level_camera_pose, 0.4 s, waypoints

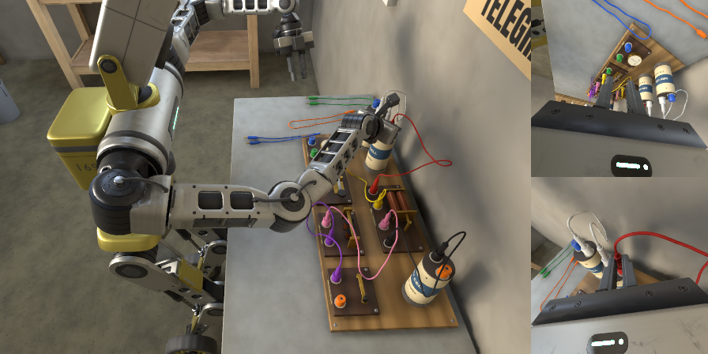R 342 631 740, 65 49 58, 67 0 -74, 10. L 96 591 938, 18 87 -46, 93 0 37, 24. Base. Camera 845, -1 75 66, 100 2 0
R586658435565549558567500426010 L524648484518587454593500537024 B500500500

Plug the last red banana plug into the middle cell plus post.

R586657435564550558567500426000 L524648484519587454593500537024
